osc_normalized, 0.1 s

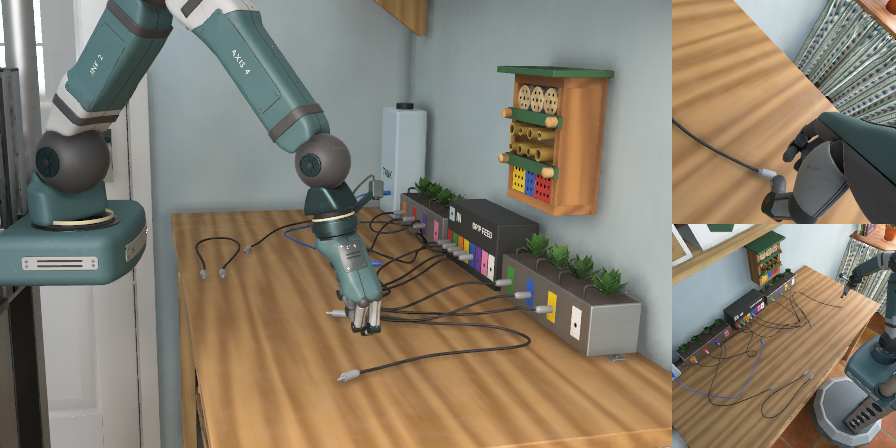R 495 -229 90, -2 47 -88, 34 -82 -45, 12, tips 17 27 106, 18 65 108, 7 43 74. Base. Camera 371 -1303 479, 8 97 -22, 100 -8 2

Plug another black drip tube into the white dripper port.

[0.003, 0.011, -0.001, 0.076, 0.071, -0.246, 0.74, 0.000, -0.005, 0.007, 0.000, 0.012, 0.000, 0.000, 0.000, 0.000, 0.000, 0.000, 0.000]
